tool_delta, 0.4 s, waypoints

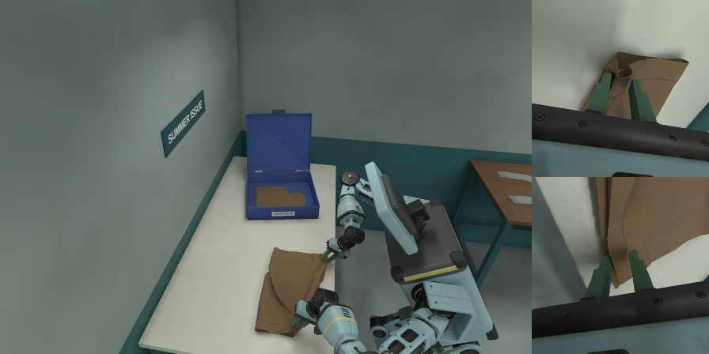R 300 1256 1182, -53 84 9, -84 -53 10, 26. L 129 1249 823, -47 88 8, -87 -48 12, 26. Base. Camera 1292, 0 55 84, 100 -1 0

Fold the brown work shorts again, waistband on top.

R499510477507500501508 L500504473500500500508
